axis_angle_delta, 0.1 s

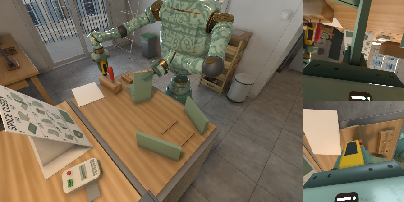R 539 -302 164, 0 1 -100, -100 -10 0, 42. L 442 28 204, 84 -32 -44, 36 93 0, 16. Base. Camera 922 603 704, -50 -53 -68, -73 69 -1

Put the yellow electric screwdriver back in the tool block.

right position: 0.0 0.0 0.0; rotation: 0.78 -0.56 -0.30 0.1; gripper: 6.6
left position: 0.0 0.0 0.0; rotation: 0.39 -0.92 0.00 0.5; gripper: 4.4
base: 0.0 0.0 0.0
